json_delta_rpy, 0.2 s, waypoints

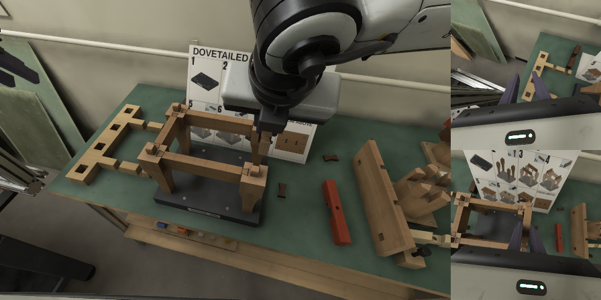R 422 -68 273, 46 -10 -88, -21 -98 1, 17. L 512 444 310, 55 17 -82, 29 -96 0, 35. Base. Head 2 52. Camera 145 3 553, 62 2 -79, 3 -100 0

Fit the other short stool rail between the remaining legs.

{"right": {"position": {"x": -0.3, "y": 8.0, "z": -16.0}, "rotation": {"roll": 0.8, "pitch": 0.2, "yaw": 0.2}, "grip": 0.00}, "left": {"position": {"x": -0.5, "y": -0.5, "z": 0.6}, "rotation": {"roll": 0.0, "pitch": 0.2, "yaw": -0.7}}, "base": {"forward": 0.0, "left": -0.1, "turn_left": 0.0}}
